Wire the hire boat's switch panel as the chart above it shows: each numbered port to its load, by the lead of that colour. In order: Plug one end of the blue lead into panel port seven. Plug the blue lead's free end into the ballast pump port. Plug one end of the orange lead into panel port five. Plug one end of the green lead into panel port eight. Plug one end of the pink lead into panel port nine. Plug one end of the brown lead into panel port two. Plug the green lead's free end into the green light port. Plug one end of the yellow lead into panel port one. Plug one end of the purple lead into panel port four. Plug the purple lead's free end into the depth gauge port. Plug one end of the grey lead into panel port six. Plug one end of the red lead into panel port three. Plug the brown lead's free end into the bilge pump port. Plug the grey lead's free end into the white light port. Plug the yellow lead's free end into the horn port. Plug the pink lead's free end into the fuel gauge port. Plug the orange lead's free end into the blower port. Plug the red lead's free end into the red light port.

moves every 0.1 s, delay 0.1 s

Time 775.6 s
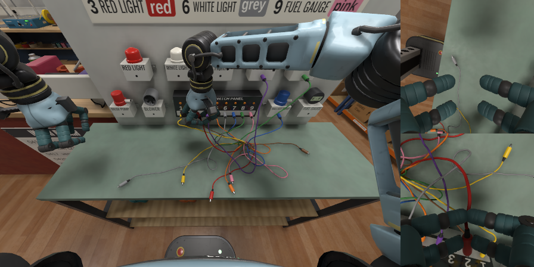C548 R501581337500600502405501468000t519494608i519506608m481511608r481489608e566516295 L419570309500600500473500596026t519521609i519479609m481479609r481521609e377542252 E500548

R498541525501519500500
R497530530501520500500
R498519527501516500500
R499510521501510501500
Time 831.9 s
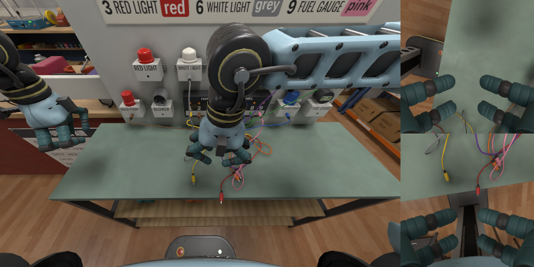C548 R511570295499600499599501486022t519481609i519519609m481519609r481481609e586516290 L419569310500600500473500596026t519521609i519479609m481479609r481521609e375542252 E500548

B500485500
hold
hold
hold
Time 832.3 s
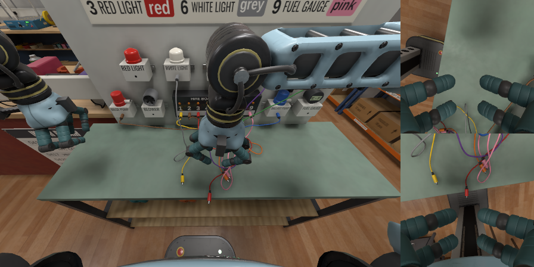C548 R510570295499600499599501486022t519481609i519519609m481519609r481481609e586516290 L419569310500600500473500596026t519521609i519479609m481479609r481521609e375542252 E500548

hold
hold
R503507498
R501515496
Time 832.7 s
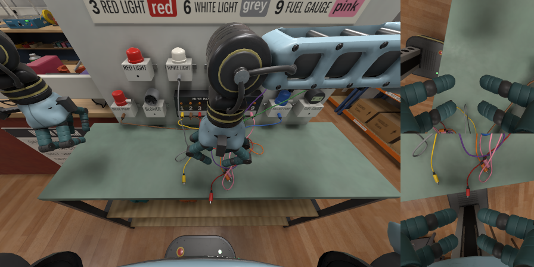C548 R511570295500600499599500486022t519481609i519519609m481519609r481481609e588516290 L419570310500600500473500596026t519521609i519479609m481479609r481521609e377542253 E500548

R501528494
R502537493501500500500
R503537492
R502529493
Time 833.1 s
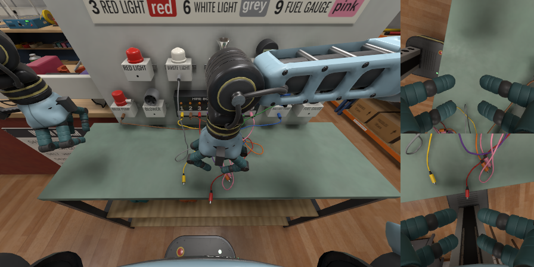C548 R511578294500600499599500486022t519481609i519519609m481519609r481481609e588519291 L419570310500600500473500596026t519521609i519479609m481479609r481521609e376542253 E500548

R501516495
R501507497
hold
hold
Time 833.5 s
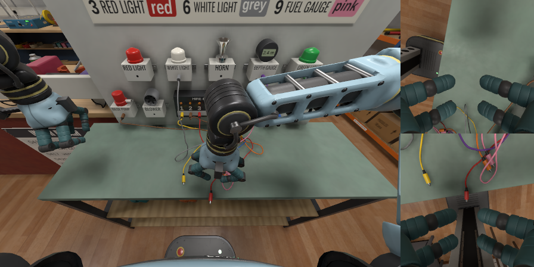C548 R511585292500600500599500486022t519481609i519519609m481519609r481481609e587521293 L419570310500600500473500596026t519521609i519479609m481479609r481521609e376542252 E500548

hold
R501505503
R501512507501501500500
R501528509
R501543509e495514509
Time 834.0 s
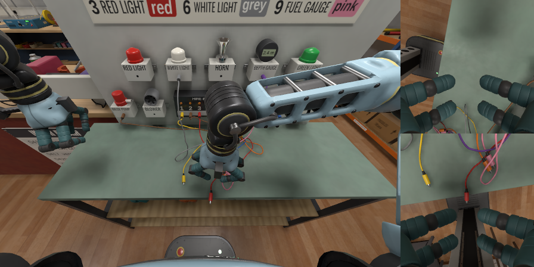C548 R511586293500600500599500486022t519481609i519519609m481519609r481481609e587522293 L419570310500600500473500596026t519521609i519479609m481479609r481521609e376542253 E500548

R501557506
R501565503
R502565500
R502560498
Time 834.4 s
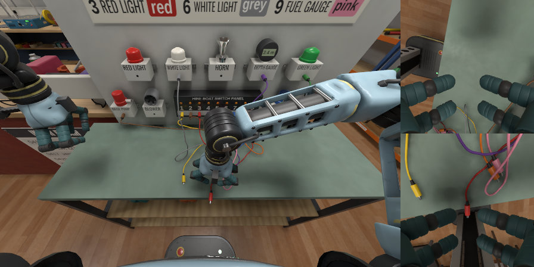C548 R511604296500600500599500485022t519481609i519519609m481519609r481481609e585528297 L419569310500600500473500596026t519521609i519479609m481479609r481521609e376542252 E500548

R501545498
R501530498
R501515499
hold
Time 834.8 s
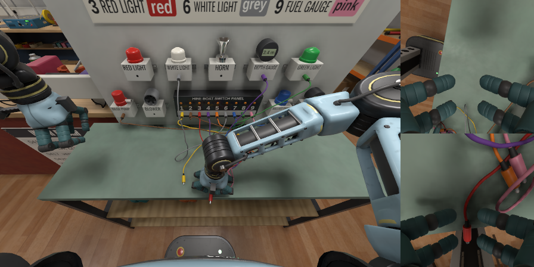C548 R511621296500600500599500485022t519481609i519519609m481519609r481481609e582536301 L419569309500600500473500596026t519521609i519479609m481479609r481521609e376542252 E500548

hold
hold
hold
R500505499500499500500t500504500i500496500m500496500r500504500
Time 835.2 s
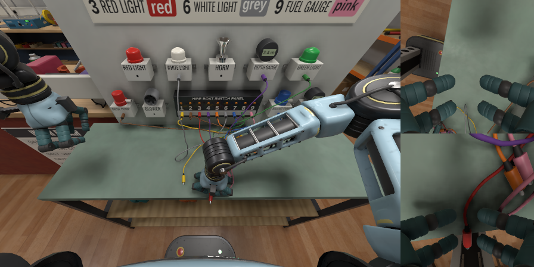C548 R511623296500600500599500485022t519481609i519519609m481519609r481481609e581537301 L419569310500600500473500596026t519521609i519479609m481479609r481521609e376542252 E500548

R500510499500498500500t500505500i500495500m500495500r500505500
R500512499t500505500i500495500m500495500r500505500
R500511499500498500500t500505500i500495500m500495500r500505500
R501507499500499500500t500505500i500495500m500495500r500505500e496500501
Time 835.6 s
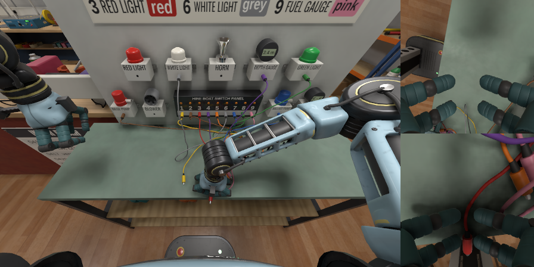C548 R511626296500600500599500487012t519486609i519514609m481515609r481486609e580538301 L419569310500600500473500596026t519521609i519479609m481479609r481521609e376542252 E500548

Rt500505500i500495500m500495500r500505500e497500501
R501502499t500505500i500495500m500501500r500499500
Rt500505500i500495500m500501500r500499500
Rt500505500i500495500
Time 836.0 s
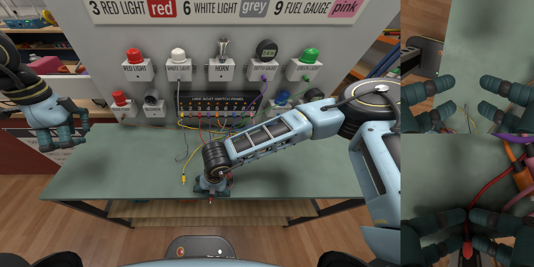C548 R511627296500600500599500487001t519492609i519509609m481513609r481488609e580539302 L419570310500600500473500596026t519521609i519479609m481479609r481521609e376542253 E500548

Rt500505500i500495500
Rt500501500i500499500m500499500r500501500
R501502499500501500500t500503497i500494496m500494497r500506497
R501500501500506500500t500506494i500490492m500489493r500511493
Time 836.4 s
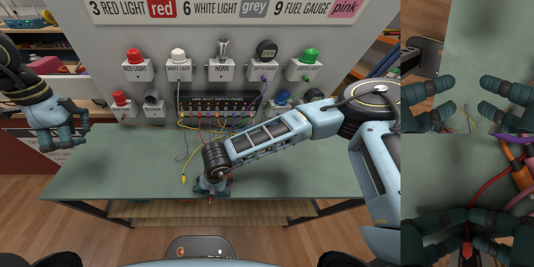C548 R511627296500600501599500487000t519494610i519508610m481514609r481487609e580539302 L419570310500600500473500596026t519521609i519479609m481479609r481521609e376542253 E500548

R499498505500513500500t500508493i500487490m500487491r500513491
R497497512500526500500
R495498517500539500500
R494499519500550500500e494502502
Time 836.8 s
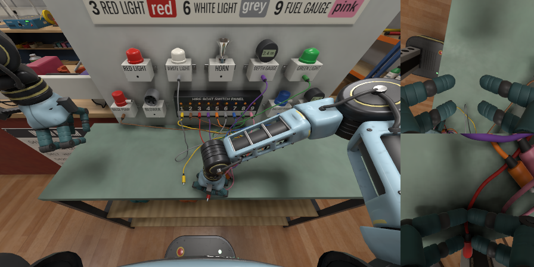C548 R510627298500600500595500468000t519494609i519507609m481512608r481489608e579539302 L419570310500600500473500596026t519521609i519479609m481479609r481521609e376542252 E500548

R494500519500555500500e492501502
R494500516500552500500
R496500513501544501500
R497499507501529501500
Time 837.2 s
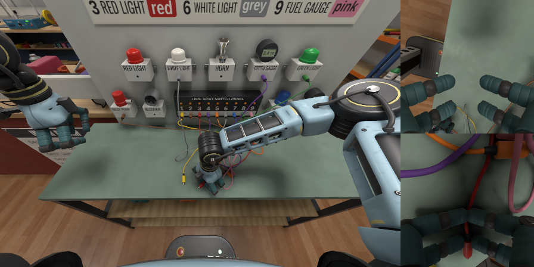C548 R508627305501600500559499419000t519494609i519507609m481512608r481489608e577540303 L419570309500600500473500596026t519521609i519479609m481479609r481521609e376542252 E500548

hold
hold
R501500500
R501500500500500500500
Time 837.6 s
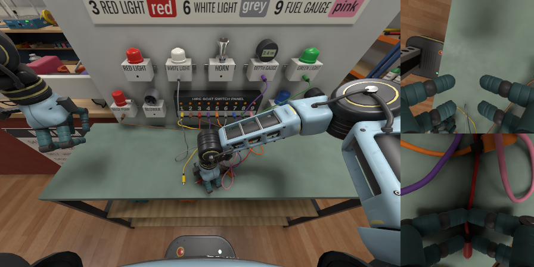C548 R507626306500600500543500410000t519494609i519507609m481512608r481489608e577540303 L419570309500600500473500596026t519521609i519479609m481479609r481521609e376542252 E500548

hold
hold
R501499498i500489491r500511492
Rt500502497i500495495m500494495r500506495
R501498499t500492499i500506499m500503499r500497499
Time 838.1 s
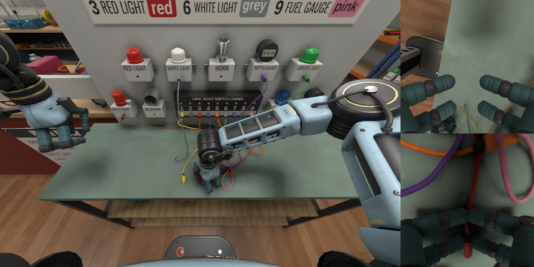C548 R507627306500600500543500410000t519494609i519507609m481512608r481489608e577540303 L419570309500600500473500596026t519521609i519479609m481479609r481521609e376542252 E500548

Rt500486501i500513501m500508501r500491501
Rt500486501i500515501m500509501r500490501
R501498499i500511501
R501494499t500497500i500505500
